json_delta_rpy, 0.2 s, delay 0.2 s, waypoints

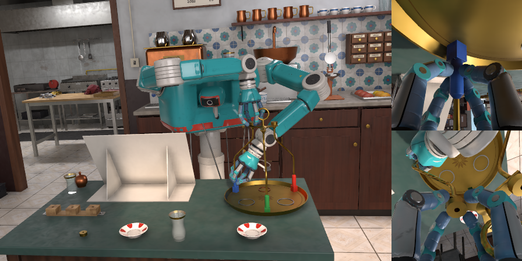R 376 18 295, 10 6 -99, 99 -9 9, 28, tips 0 -21 123, 21 0 123, 0 20 123, -21 0 123. L 304 -27 52, -14 -60 -79, 82 38 -43, 12, tips 0 13 122, 15 0 122, 0 -12 123, -12 0 123. Base. Camera 1558 -651 575, -91 34 -22, 36 93 -7

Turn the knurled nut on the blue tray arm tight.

{"right": {"position": {"x": 0.4, "y": -0.2, "z": 0.4}, "rotation": {"roll": 2.2, "pitch": 2.5, "yaw": -29.4}, "grip": 0.05, "thumb": {"thumb_x": 0.0, "thumb_y": 6.9, "thumb_z": -2.4}, "index": {"index_x": -9.4, "index_y": 0.0, "index_z": -3.1}, "middle": {"middle_x": 0.0, "middle_y": -9.0, "middle_z": -3.0}, "ring": {"ring_x": 8.7, "ring_y": 0.0, "ring_z": -3.3}}, "left": {"position": {"x": 0.6, "y": 0.6, "z": -5.0}, "rotation": {"roll": -0.2, "pitch": -0.1, "yaw": 0.1}, "grip": 0.00, "thumb": {"thumb_x": 2.0, "thumb_y": -15.1, "thumb_z": -8.0}, "index": {"index_x": -32.9, "index_y": -1.0, "index_z": -26.0}, "middle": {"middle_x": 7.0, "middle_y": 31.0, "middle_z": -24.0}, "ring": {"ring_x": 30.1, "ring_y": -1.0, "ring_z": -25.0}}, "base": {"forward": -0.3, "left": 0.0, "turn_left": 0.0}}
